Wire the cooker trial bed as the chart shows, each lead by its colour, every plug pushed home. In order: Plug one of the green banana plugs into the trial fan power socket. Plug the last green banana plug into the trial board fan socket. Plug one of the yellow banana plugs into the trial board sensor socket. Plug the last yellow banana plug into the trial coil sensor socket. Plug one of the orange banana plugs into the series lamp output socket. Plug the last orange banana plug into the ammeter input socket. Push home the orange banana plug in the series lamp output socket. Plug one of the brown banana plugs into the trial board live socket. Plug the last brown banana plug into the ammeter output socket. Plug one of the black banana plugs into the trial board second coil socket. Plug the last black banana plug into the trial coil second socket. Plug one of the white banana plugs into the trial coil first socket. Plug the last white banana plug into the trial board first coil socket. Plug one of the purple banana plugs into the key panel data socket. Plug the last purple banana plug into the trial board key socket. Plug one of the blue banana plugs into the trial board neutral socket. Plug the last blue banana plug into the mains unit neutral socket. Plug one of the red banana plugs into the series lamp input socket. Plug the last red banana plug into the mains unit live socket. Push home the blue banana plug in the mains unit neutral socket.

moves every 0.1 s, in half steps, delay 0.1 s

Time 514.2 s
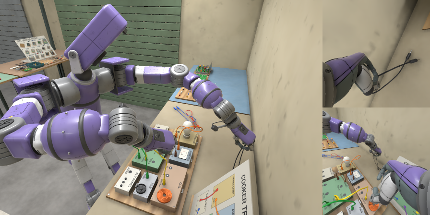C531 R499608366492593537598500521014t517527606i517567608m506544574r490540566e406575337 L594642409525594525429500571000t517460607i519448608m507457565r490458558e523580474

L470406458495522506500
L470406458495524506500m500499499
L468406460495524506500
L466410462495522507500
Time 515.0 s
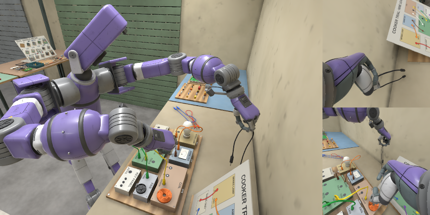C531 R499608366492593537598500521014t517527606i517567608m506544574r490540566e406575337 L580605393523597511456501590000t517460607i519448608m507455564r490458556e521568473

L443420486493524505500
L438428493493522505500t501494497i501506497
L432430498495522507500i501505497
L427436506495522507500t501494496i501506496e493476525
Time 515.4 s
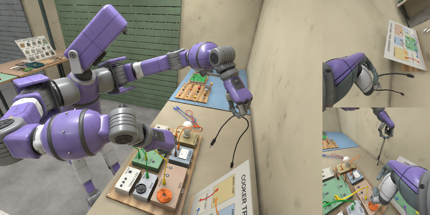C531 R499608366492593537598500521014t517527606i517567608m506544574r490540566e406575337 L567588390521598503472503596000t517460607i519448608m507455564r490458556e520562475

L422442511495522506500t501492495i501507495m500500499r500499500e492478533
L417448521495522506500i502508495e494484540
L411448524495522506500t502491494i502509494e494486540
L412450526495520506500t502490494i502510494e492486537
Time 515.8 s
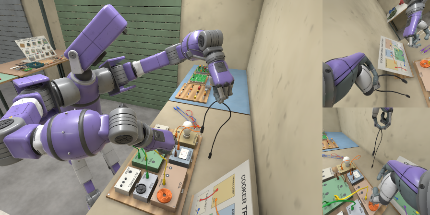C531 R499608366492593537598500521014t517527606i517567608m506544574r490540566e406575337 L549575393517598496489506599000t517460607i519448608m507455563r490457556e518558482

L410452526497520508500t501489493
L409452526497520508500
L410454526495518506500e498502520
L410454526495518506500e498502514
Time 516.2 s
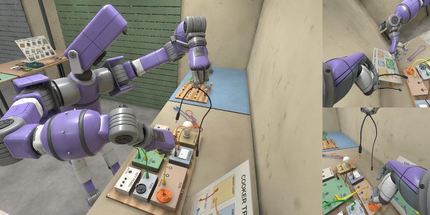C531 R499608366492593537598500521014t517527606i517567608m506544574r490540566e406575337 L529565399512599491503509600000t518460607i520448609m507455563r490457556e517556490

L413454524497520506500e500500502
L411452520497520506500e498494496
R500500504 L412452516497518508500e499494490
R494500521 L418454513497518506500e500494484
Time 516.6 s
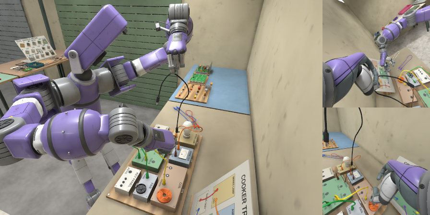C531 R499608366492593537598500521014t517527606i517567608m506544574r490540566e406575337 L510554404507599486517512598000t518460607i520448609m507455563r490457556e516556492

R489500543 L428460512497516506500e498488486
R487500563 L437464509497514506500t501491494i501509494r500500499e495484489
R484498573 L445468508498512504500t501493496i501506496
R484500573 L453472505498510502500t500494497i500505497
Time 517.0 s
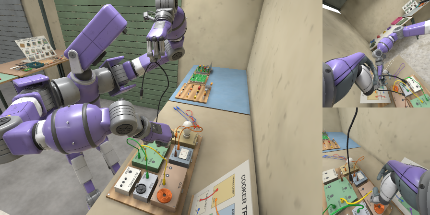C531 R497608376492593537598500521014t517527606i517567608m506544574r490540566e405574337 L494546407502599483528515595000t518460607i521448609m507455563r490457556e516553489

R484500567 L461476504498510502500r500500501e500496478
R488500555 L472482501
R491500541 L482488500500504502500m500500501
R493500523
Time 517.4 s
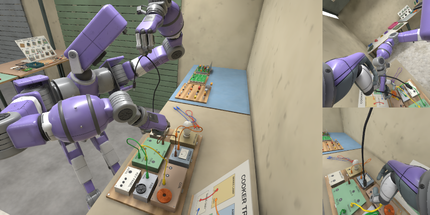C531 R494608390492593537598500521014t517527606i517567608m506544574r490540566e405571338 L486541407500598482533517593000t517460608i519448609m507455563r490457556e515550485

R497500508 L496498500500502502500
L500500500
hold
hold
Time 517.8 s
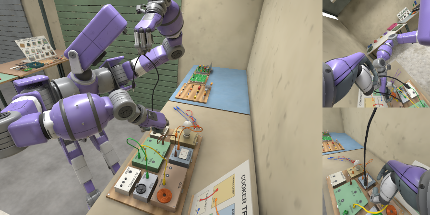C531 R493608391492593537598500521014t517527606i517567608m506544574r490540566e405571338 L486541407499598482534517592000t517460608i519448609m507455564r490457556e515551485

hold
hold
hold
hold
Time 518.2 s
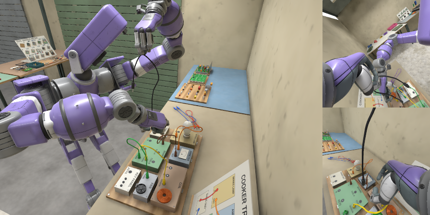C531 R493608391492593537598500521014t517527606i517567608m506544574r490540566e405571338 L486541407499598482534517592000t517460608i519448609m507455564r490457556e515551485

hold
hold
hold
hold
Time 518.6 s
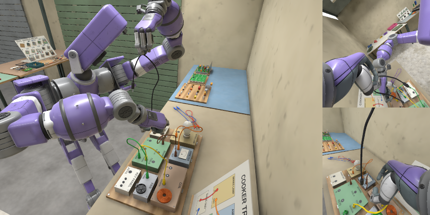C531 R493608391492593537598500521014t517527606i517567608m506544574r490540566e405571338 L486541407499598482534517592000t517460608i519448609m507455564r490457556e515551485

hold
hold
hold
hold
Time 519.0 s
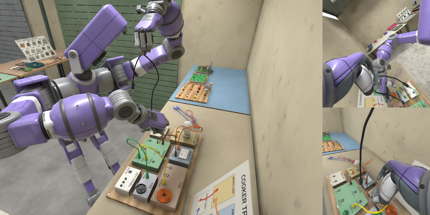C531 R493608391492593537598500521014t517527606i517567608m506544574r490540566e405571338 L486541407499598482534517592000t517460608i519448609m507455564r490457556e515551485

hold
hold
hold
hold
hold
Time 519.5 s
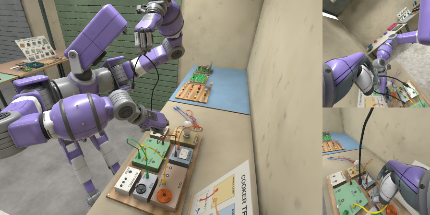C531 R493608391492593537598500521014t517527606i517567608m506544574r490540566e405571338 L486541407499598482534517592000t517460608i519448609m507455564r490457556e515551485

hold
R498502522
R493504542500500498500e504486504
R491504547500500496500e504486504
R491502547e509488507
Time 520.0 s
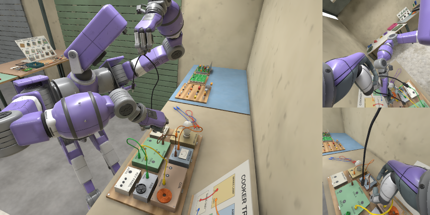C531 R493609395493593537598499521014t517527606i517567608m506544574r490540566e406569338 L486541407499598482534517592000t517460608i519448609m507455564r490457556e515551485

R491502541e511490507
R494500532e509488507
R496500518e504490504
hold
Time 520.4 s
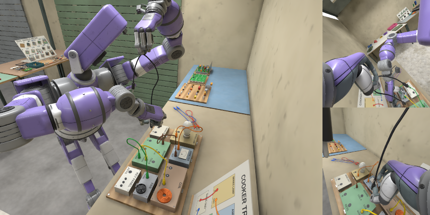C531 R491609404494593537598498521014t517527606i517567608m506544574r490540566e408567340 L486540407499598482534517592000t517460608i519448609m507455564r490457556e515550485

hold
R500500500
hold
hold
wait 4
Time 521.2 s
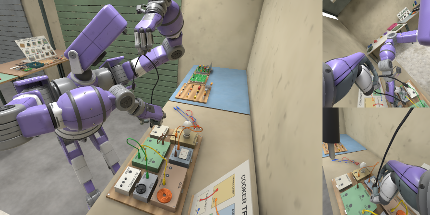C531 R491609405494593537598498521014t517527606i517567608m506544574r490540566e408566340 L486541407499598482534517592000t517460608i519448609m507455564r490457556e515551485

hold
R498500502t500505500i500495500
R498500504
Ri500495500
Ri500495500
Rt500501500i500495500
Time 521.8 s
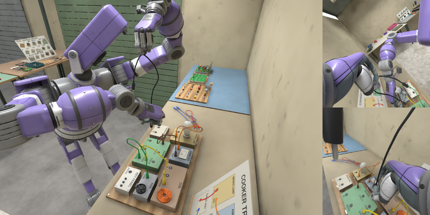C531 R491609406494593537598498521007t517531606i518563608m506544574r490540566e408566340 L486541407499598482534517592000t517460608i519448609m507455564r490457556e515551485

Rt500501500i500495500
Rt500503500i500495500
Rt500504500i500495500
Ri501495500
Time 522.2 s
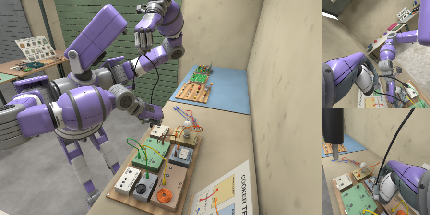C531 R491609406494593537598498521002t517533607i518557608m507544574r490540566e408566340 L486541407499598482534517592000t517460608i519448609m507455564r490457556e515551485

Rt500503500i500495500
Rt500503500
Rt501501499i501497498
Rt501505497i501493496m500500498r500500498
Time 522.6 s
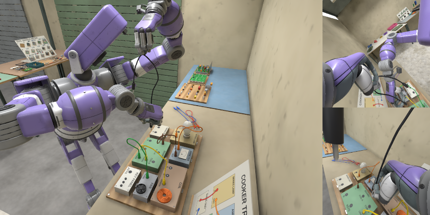C531 R491609406494593537598498521000t517536607i519553609m507544574r490540566e408566340 L486541407499598482534517592000t517460608i519448609m507455564r490457556e515551485

Rt501509495i502490494m500500497r500500497
Rt501510495i502490494m500500497
R500502500500498500500m500500497r500500497 L500504502
R502510500498490500500m500500497r500500497 L503522510498500500500
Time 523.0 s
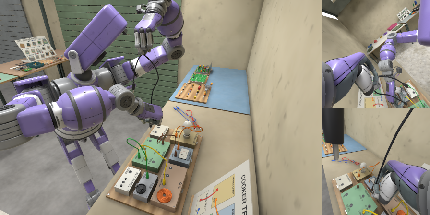C531 R491609406494593537598498521000t517536607i520552609m507544571r490540563e408566340 L486541407499598482534517592000t517460608i519448609m507455564r490457556e515551485

R504518500496482500500m500500497 L507542523498502502500
R506524503496478500500t501507496i501493495m500500497r500500497 L513560532498504504500
R506528503494474499500t501505497i501494496m500500497 L514570536496504504500
R504530500494472499500m500500497r500501497 L515580542496504504500
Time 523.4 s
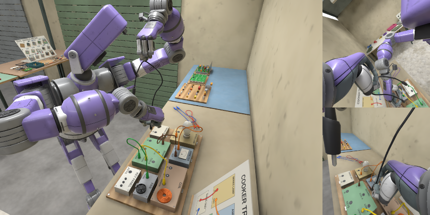C531 R491613406489594533594498534000t517536607i520552609m507544567r490540559e412572340 L487551412498598480536519591000t517460607i519448609m507455564r490457556e518561495

R504530502494474499500i500494496m500500497 L515586546495506506500t501493496i501506496e493564584
R504532502496482500500m500501498 L517588548497506506500t501494496e481562592
R502538502498488500500r500501499 L517588548497506506500t501493496m500500499e472556587
R500546500 L515590546495506506500t501492495i501507495r500500499e462552588
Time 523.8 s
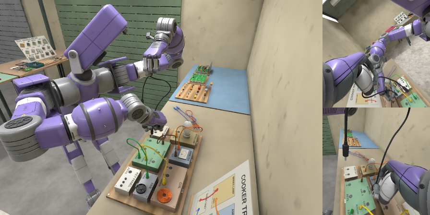C531 R492619406485595528587499549000t517536607i519552609m507544564r490541557e415576341 L490567421494597477538523590000t517460607i519448609m507455564r490457556e516571509

R500548498 L515588544496506504500t501493496i501506496
R500550500498500500500 L517586546498506504500t501494497i501505497
R498552500e502520500 L515586546497504506500
R500550500e502520500 L515582542496504504500m500500501r500500501
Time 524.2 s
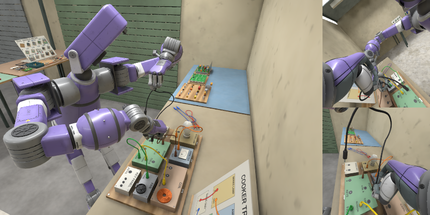C531 R492630406484595527586500551000t517536607i519552609m507545564r490542556e416582341 L494586431490596474541528587000t517460607i519448609m507455563r490457556e506581528

R500552500e502524500 L514574538496504504500
R500552500e500526500 L512564534498504504500
R500550500e502526502 L509550527500504502500t501494496i501506496
R500552500e502526502 L508538521500504500500i501505496
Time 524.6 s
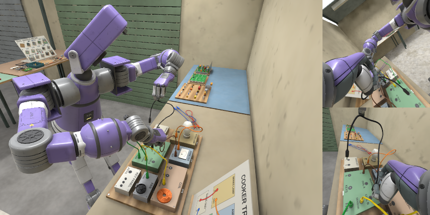C531 R492642406484595527586500551000t517536607i519552609m507545564r490542556e416589341 L497604440486595472542532585000t517460607i519448609m507455563r490457556e493583541

R500550500 L504526515500502500500
R500544500 L503514506i501505497
R500534500
R500518500 L500500500
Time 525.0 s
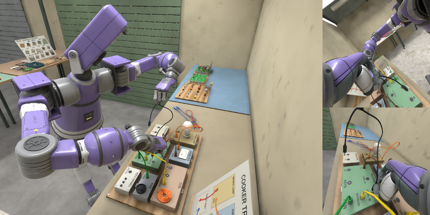C531 R492651406484595527586500551000t517536607i519552609m507545564r490542556e417593342 L497609442485595471543532584000t517460607i519448608m507455564r490457557e491583542

R500506500
hold
hold
hold
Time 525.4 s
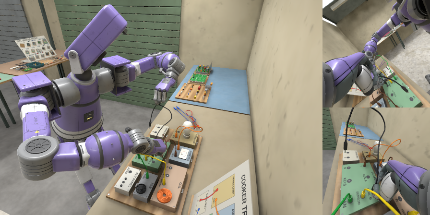C531 R492654406484595527586500551000t517536607i519552609m507545564r490542556e417594342 L497609442485595472543532584000t517460607i519448608m507455564r490457557e491583542

hold
hold
hold
R502500498500500498500
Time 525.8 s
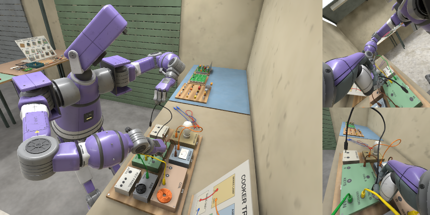C531 R492654406484595527586500551000t517536607i519552609m507545564r490542556e417594342 L497609442485595472543532584000t517460607i519448608m507455564r490457557e491583542

R502500496500500496500
R502502496501500494500
R502502498
R502504498498500498500
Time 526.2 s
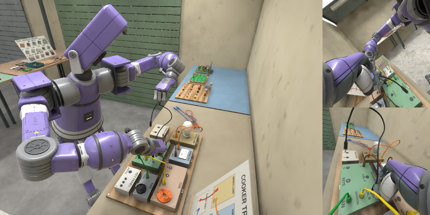C531 R492654405487595527586497551000t517536607i519552609m507545564r490542556e416595342 L497609442485595472543532584000t517460607i519448608m507455564r490457557e491583542

R500504500
R500506500
R500506500
R500506500
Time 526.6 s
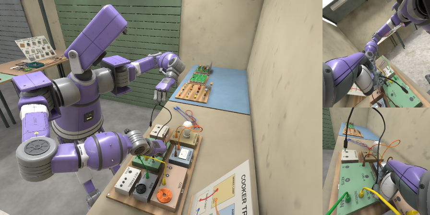C531 R492655405488596526586497551000t517536607i519552609m507545564r490542556e416595342 L497609442485595472543532584000t517460607i519448608m507455564r490457557e491583542

R500506500
hold
R500502500
hold
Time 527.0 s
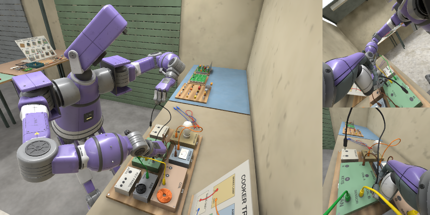C531 R492656405488596526586497551000t517536607i519552609m507545564r490542556e416596342 L497609442485595472543532584000t517460607i519448608m507455564r490457557e491583542

hold
R500508500
R500516500
R498520500t501506497r500501500
R496524500500500500500t501508497i502493496m500500499
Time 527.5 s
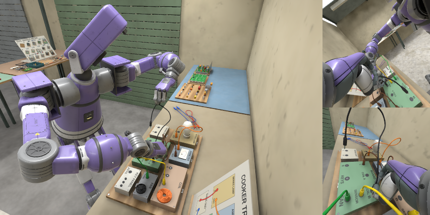C531 R492658405488596526586497551000t517535606i519552608m507545564r490542556e416597342 L497609442485595472543532584000t517460607i519448608m507455564r490457557e491583542

R494524499i502492495
R494528499t501509497i501491495e496508500
R492534501t501510496i499490495r500500499e500510502
R490536501t502511496i499489495
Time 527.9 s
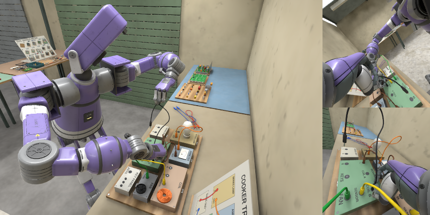C531 R492660405489596527586496551000t516536605i520553607m507545563r490543556e416598342 L497609442485595472543532584000t517460607i519448608m507455564r490457557e491583542

Ri501489494
R490532501i502489495
hold
R492528501
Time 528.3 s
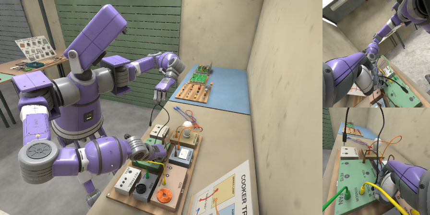C531 R492660405489596527586495551000t516536604i519553607m507545563r490543555e415598342 L497609443485595472543532584000t517460607i519448608m507455564r490457557e491583542

R494518501
R496506502
R498498502
R500492502
hold
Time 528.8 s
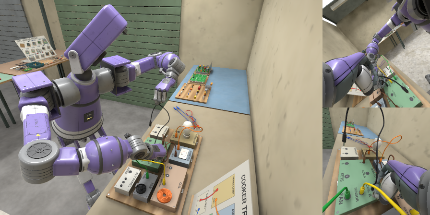C531 R492660405488596526586497551000t516537606i519553608m507545563r490543555e416598342 L497609442485595472543532584000t517460607i519448608m507455564r490457557e491583542

Ri502489492
Rt502511494
hold
hold
R500500502t502506496i501495495m500500503r500499502 L497496494502498500500
